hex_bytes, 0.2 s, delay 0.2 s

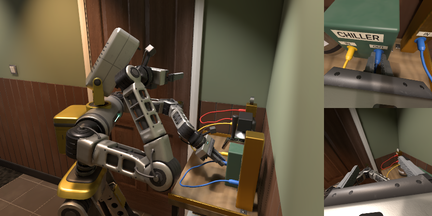R 18 134 795, 56 7 82, 82 4 -57, 110. L 266 524 817, 76 63 -17, -37 21 -91, 16. Base. Camera 621, 0 32 95, 100 0 0

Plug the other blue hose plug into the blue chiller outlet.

8008008008008008000007FD7FC7FE800800800C01800800800
